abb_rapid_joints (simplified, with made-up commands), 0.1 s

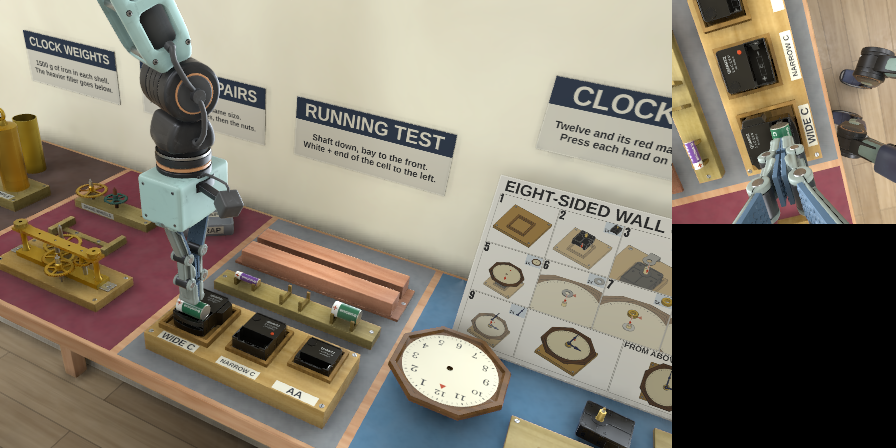R joints -10 28 -3 128 4 25 66, 400 47 98, 0 0 -100, -89 -46 0, 0. Torso joints 352. Camera 163 -526 575, 55 66 -51, 80 -60 9
MoveAbsJ [-10.2,27.7,-3.4,127.8,3.9,24.6,66.1], v10, fine, tool0;
g_MoveTo 0.0;
Set_torso [351.9];

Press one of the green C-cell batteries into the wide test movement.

MoveAbsJ [-10.0,29.5,-3.2,127.7,4.2,23.0,65.8], v80, fine, tool0;
